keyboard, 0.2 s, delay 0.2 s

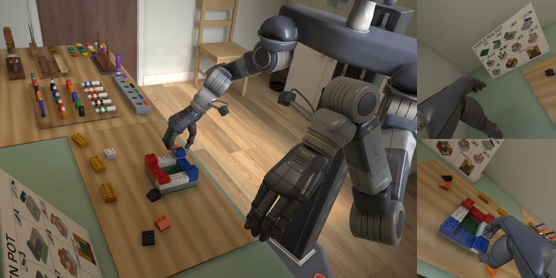R -16 630 882, 0 100 -1, -89 -1 -46, 34, tips 14 23 124, 24 71 125, 5 72 124, -10 43 56, -22 42 51. L 170 430 431, 0 100 0, 74 0 67, 96, tips 15 12 123, 21 -106 124, 4 -106 125, -13 -107 122, -28 -104 102. Base. Camera 718, 7 55 83, 99 -12 0

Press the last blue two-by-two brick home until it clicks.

R> d6 f2 w4 i1 l1 z3 index 0 1 1 ring 0 -2 2 little 1 -1 2
